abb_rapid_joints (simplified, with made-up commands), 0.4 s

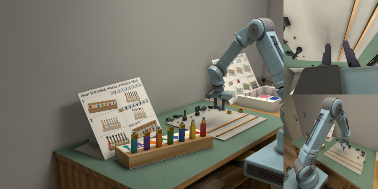R joints 14 29 5 112 -21 44 60, 518 -94 946, 1 -6 -100, -96 -28 1, 29. Torso joints 519. Base. Camera -519 1579 1526, 66 -70 -26, -73 -69 0
MoveAbsJ [13.9,29.2,4.9,112.2,-20.9,44.0,60.3], v10, fine, tool0;
g_MoveTo 29.1;
Set_torso [519.0];
Set_base [0.0,0.0,0.0];

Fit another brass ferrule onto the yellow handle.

MoveAbsJ [21.8,37.2,0.5,100.5,-20.0,47.6,61.0], v300, fine, tool0;
Set_base [0.1,0.1,0.0];
